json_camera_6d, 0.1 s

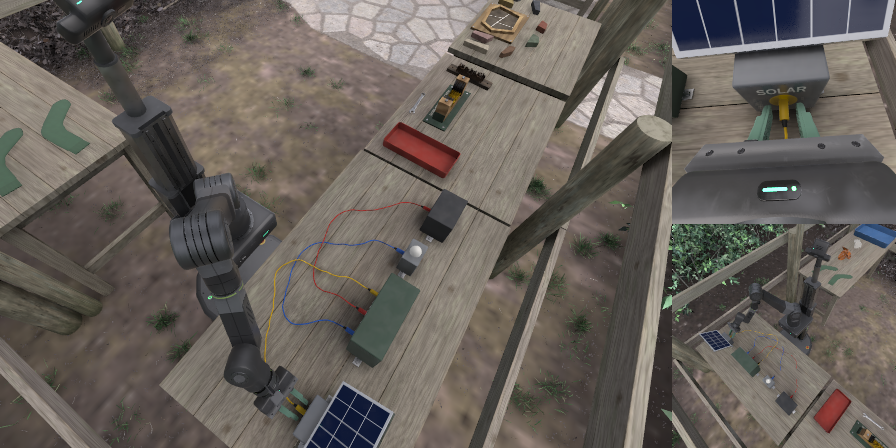R -103 505 896, 56 71 43, -55 71 -44, 34. Base. Camera 1087, 5 -50 -86
{"arm": {"position": [-0.103, 0.505, 0.896], "rotation": [0.614, -0.012, -0.789, -0.552, 0.708, -0.440], "gripper": 0.034}, "base": [0.000, 0.000, 0.000]}

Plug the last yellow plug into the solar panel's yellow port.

{"arm": {"position": [-0.110, 0.496, 0.890], "rotation": [0.614, -0.012, -0.790, -0.553, 0.707, -0.441], "gripper": 0.034}, "base": [0.000, 0.000, 0.000]}
